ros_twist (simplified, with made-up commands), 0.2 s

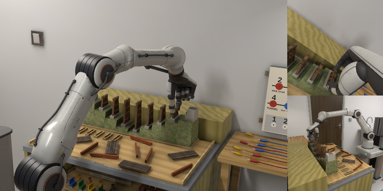R 815 -97 1023, 1 1 -100, 100 3 1, 24, tips 21 35 176, 21 96 178, 9 64 89, -15 61 80, -31 59 72. Base. Camera -714 -717 1597, 85 43 -30, 46 -89 3

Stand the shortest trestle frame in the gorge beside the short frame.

twist: {linear: {x: 0.000, y: 0.000, z: 0.000}, angular: {x: 0.00, y: 0.00, z: 0.00}}
gripper: {position: 0.026}
thumb: {thumb_x: -0.001, thumb_y: -0.021, thumb_z: 0.003}
index: {index_x: -0.002, index_y: 0.022, index_z: 0.003}
middle: {middle_x: 0.000, middle_y: 0.000, middle_z: 0.000}
ring: {ring_x: 0.000, ring_y: 0.000, ring_z: 0.000}
little: {little_x: 0.000, little_y: 0.000, little_z: 0.000}
cmd_vel: {linear: {x: 0.000, y: 0.000}, angular: {z: 0.00}}
